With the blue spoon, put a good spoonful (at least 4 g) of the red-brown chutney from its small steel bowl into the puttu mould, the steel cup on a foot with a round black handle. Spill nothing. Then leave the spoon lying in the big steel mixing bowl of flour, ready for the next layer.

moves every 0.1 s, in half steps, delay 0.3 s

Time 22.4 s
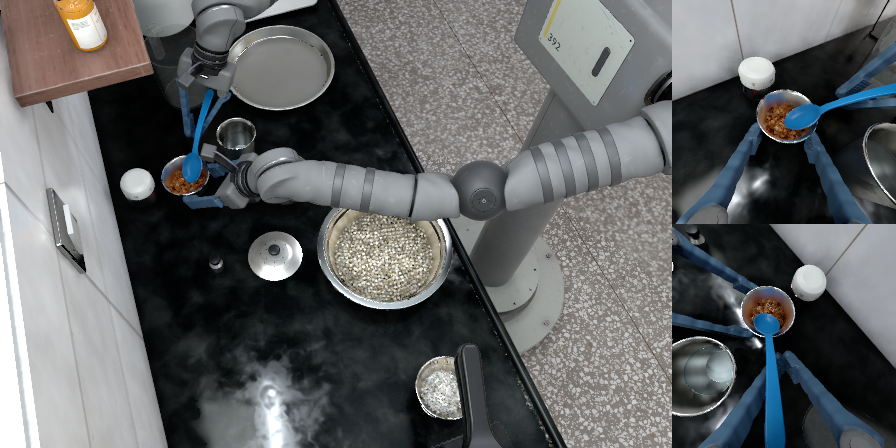C562 R431753438470590467406478526000e507701520 L434761413434567534545500589066e561714382

R503522491442516511500
R501520490440512520500
R500520492443510523500
R500520494450508521500
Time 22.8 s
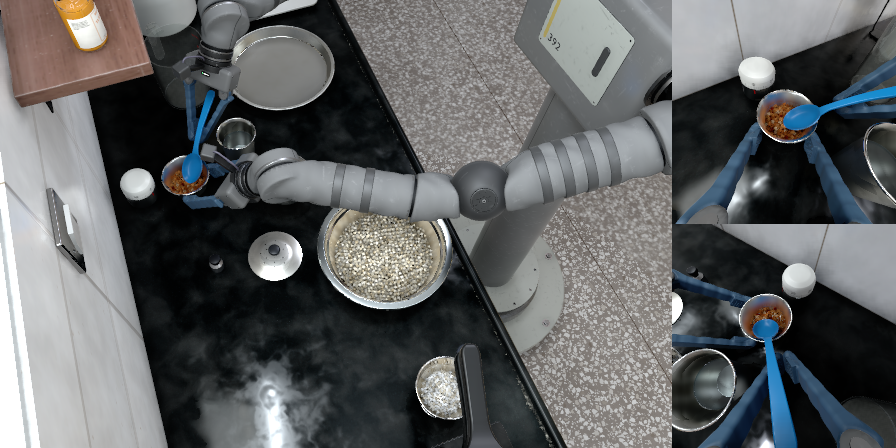C562 R432756437469582451411494545000e510708525 L434761413434567534545500589066e561714382

R501520496459506517500e554578527
R501518499473504511500
R501516499485504507510
hold
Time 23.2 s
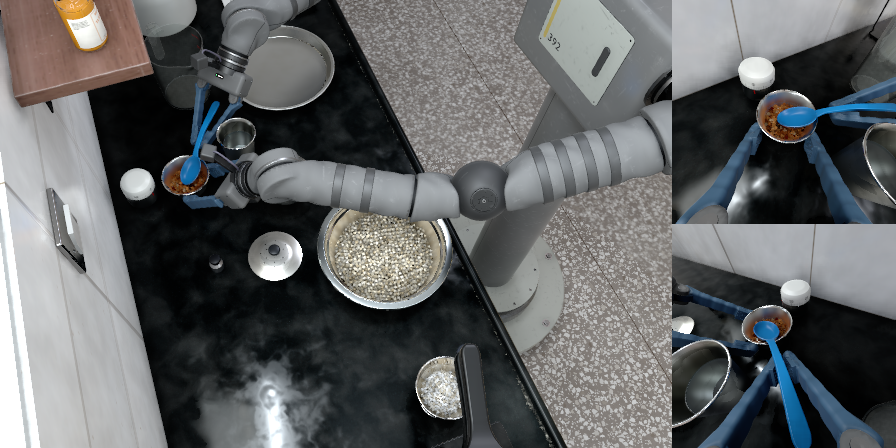C562 R432759435458559431414499551000e521725536 L434761413434567534545500589066e561714382

R501506499496502502508
R500502500500500500500
R500502500500500500520
hold
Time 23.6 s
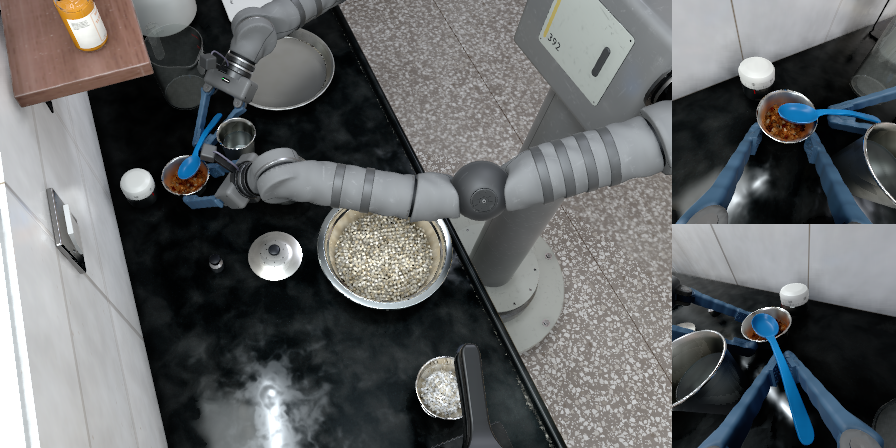C562 R432761435455553428415500553006e524730537 L434761413434567534545500589066e561714382

R500500500
hold
hold
hold
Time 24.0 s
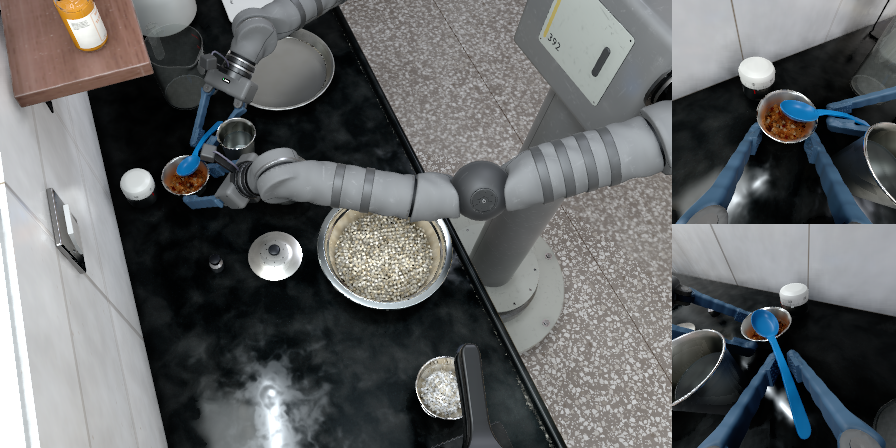C562 R432762435455553428415500553021e525730537 L434761413434567534545500589066e561714382

hold
hold
R504494504497496500500
R509488508494492503500
R513480515490486504500
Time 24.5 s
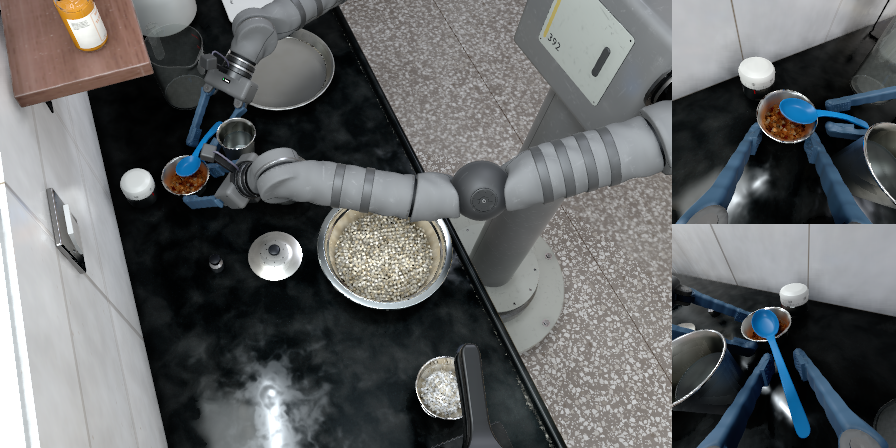C562 R432761435455553428415500553030e525730537 L434761413434567534545500589066e561714382

R517476517489484506500
R515478517489486506500
R513482512492488506500
R507490507
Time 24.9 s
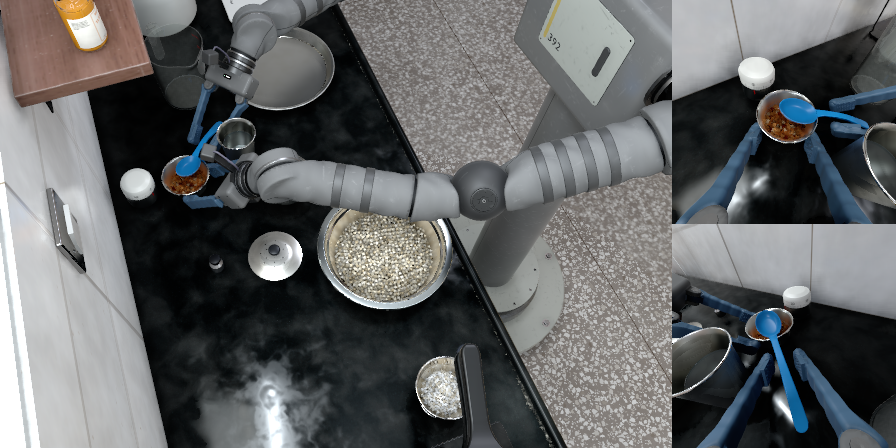C562 R434760436458550424413500549030e525730538 L434761413434567534545500589066e561714382

hold
hold
R500498500499500499477
hold
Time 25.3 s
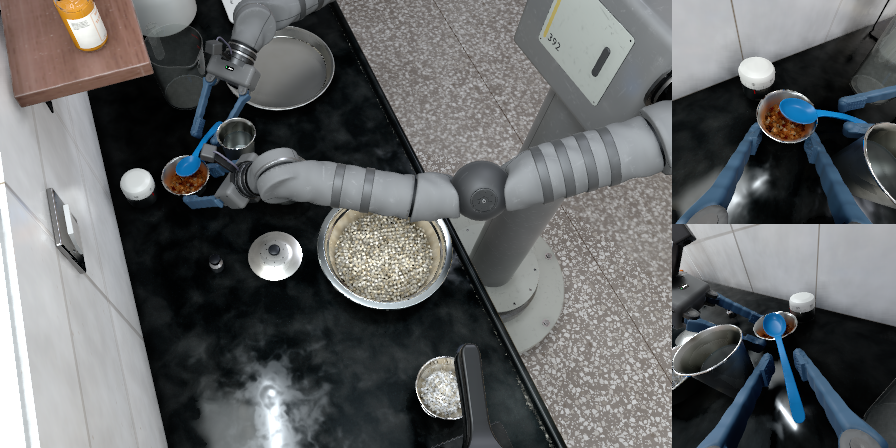C562 R436757438461546420410500543030e527730542 L434761413434567534545500589066e561714382

R500500500500500500500
hold
hold
hold
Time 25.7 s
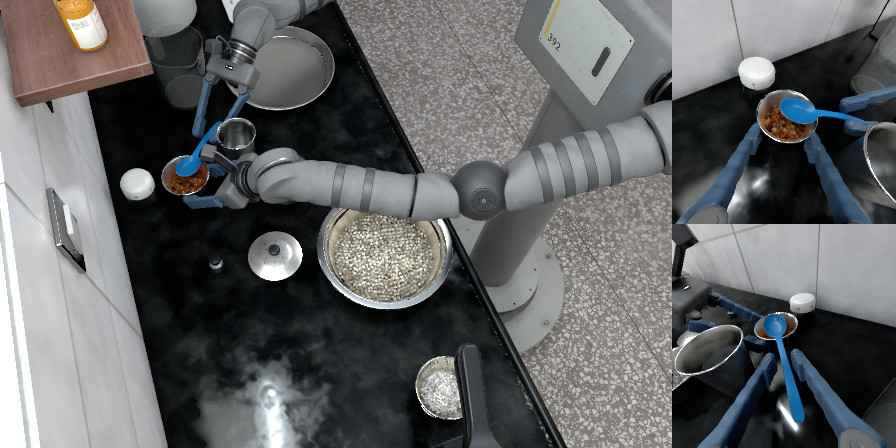C562 R436757438461545420410500543013e527730542 L434761413434567534545500589066e561714382

R500500500500500500496
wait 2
R501492501507500498500
R501482501515500495500
R500464500531500496500
R497448500547500497500
R491440497558496503500
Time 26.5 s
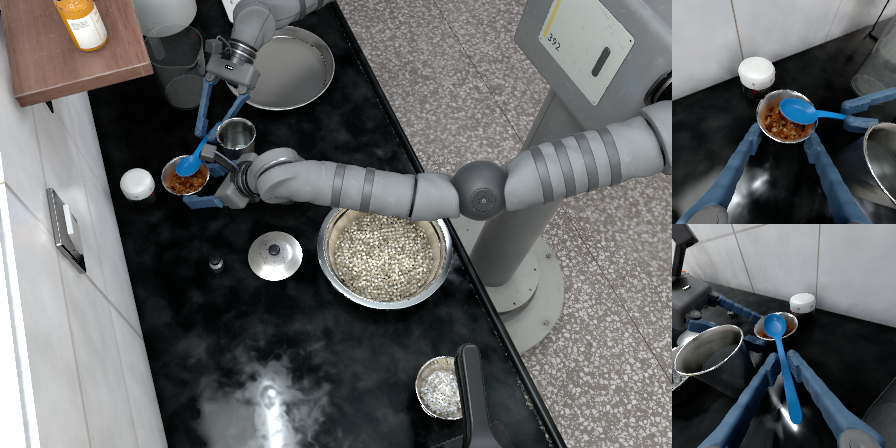C562 R436757438461546420410500543011e527730542 L434761413434567534545500589066e561714382

R486438498564494508500
R480444498565488515500
R477448495564484520500
R476454493563476524500
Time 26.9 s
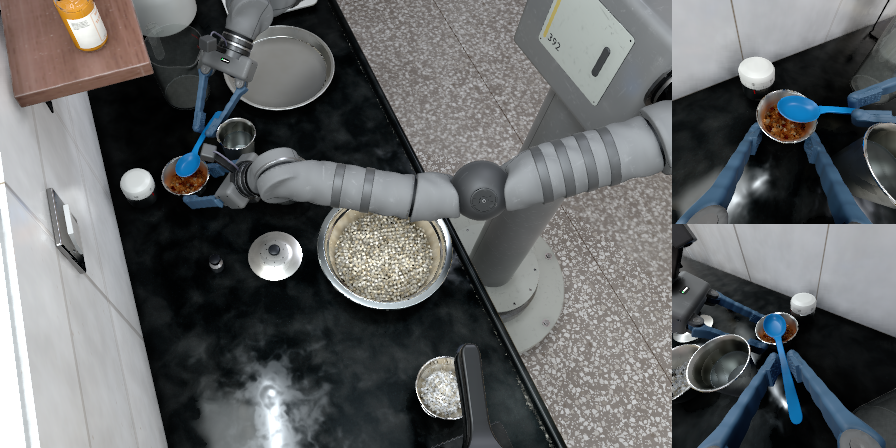C562 R435750438462561430410492542011e520720541 L434761413434567534545500589066e561714382

R476460491557472527500
R474466489554466530500
R474470489550462531500
R476474488545458531500
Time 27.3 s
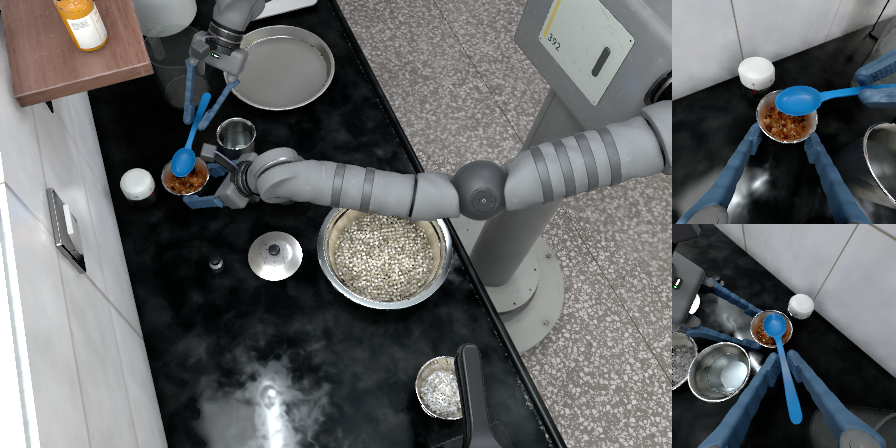C562 R432742437460578451409471528011e511705532 L434761413434567534545500589066e561714382

R474478489540456533500
R476482491538452533500
R476486491533450535500
R477488489531448535500
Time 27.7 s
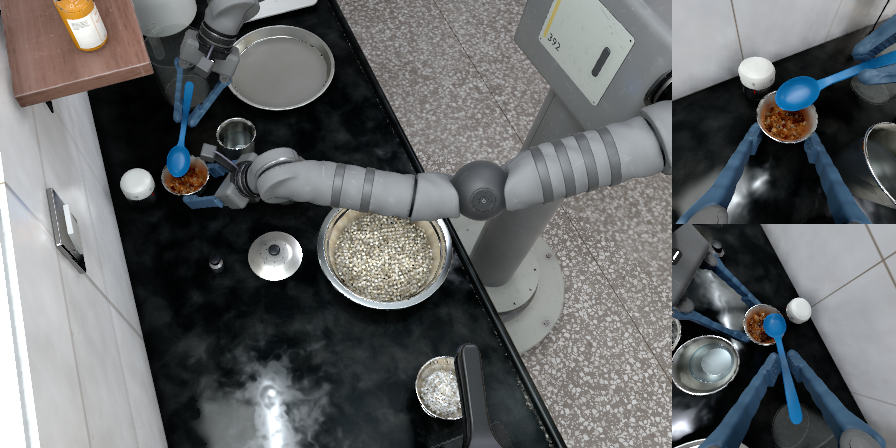C562 R428737435455583465412452500011e507696524 L434761413434567534545500589066e561714382

R480492489525446535500
R481492491521444533500
R483494492516444532500
R484496496513450529500
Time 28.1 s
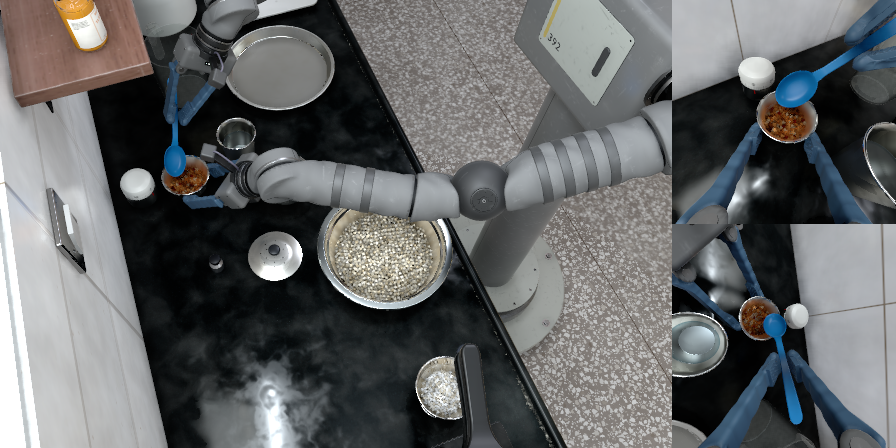C562 R424735434448580468429440464011e506692522 L434761413434567534545500589066e561714382

R487496496509456525500
R490498496505468518500
R494500497502478513500
hold
